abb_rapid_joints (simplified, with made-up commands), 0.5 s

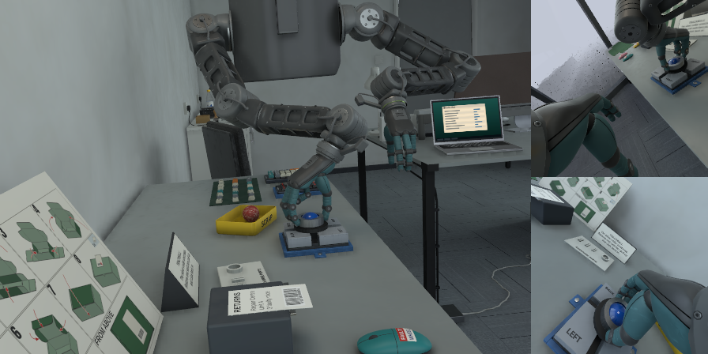R joints 46 -10 -52 49 -2 -108 121, 570 -30 63, 0 0 -100, 17 -98 0, 51, tips 15 12 124, 24 79 125, 6 78 125, -10 43 56. L joints 7 61 -39 136 16 -73 62, 400 224 132, 1 0 -100, -100 -1 -1, 88, tips 15 5 124, 24 -98 125, 6 -99 125, -10 -40 66. Torso joints 434. Base. Camera 1637 -165 391, -98 4 -21, 6 100 -8
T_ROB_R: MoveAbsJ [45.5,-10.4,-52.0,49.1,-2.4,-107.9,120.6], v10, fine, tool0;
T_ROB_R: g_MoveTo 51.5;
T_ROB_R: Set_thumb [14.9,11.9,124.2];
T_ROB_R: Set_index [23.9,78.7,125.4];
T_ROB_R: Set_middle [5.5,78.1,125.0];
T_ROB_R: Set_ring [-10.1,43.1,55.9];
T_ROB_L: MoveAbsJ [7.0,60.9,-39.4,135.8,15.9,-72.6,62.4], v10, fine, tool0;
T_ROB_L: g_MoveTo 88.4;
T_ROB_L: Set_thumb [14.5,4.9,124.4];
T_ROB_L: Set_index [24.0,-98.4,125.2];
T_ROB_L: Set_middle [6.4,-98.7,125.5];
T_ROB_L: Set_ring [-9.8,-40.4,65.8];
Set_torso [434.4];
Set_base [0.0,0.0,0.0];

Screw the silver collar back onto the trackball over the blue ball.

T_ROB_R: MoveAbsJ [45.5,-10.4,-52.0,49.1,-2.5,-107.9,120.7], v10, fine, tool0;
T_ROB_R: g_MoveTo 77.3;
T_ROB_R: Set_thumb [14.9,0.5,124.2];
T_ROB_R: Set_index [24.0,91.3,125.5];
T_ROB_R: Set_middle [6.0,92.1,125.2];
T_ROB_R: Set_ring [-10.1,42.0,61.1];
T_ROB_L: g_MoveTo 88.3;
T_ROB_L: Set_thumb [14.6,4.8,124.4];
T_ROB_L: Set_index [23.9,-99.1,125.2];
T_ROB_L: Set_middle [6.3,-99.7,125.4];
T_ROB_L: Set_ring [-9.8,-40.4,65.9];
Set_base [0.0,0.1,0.0];
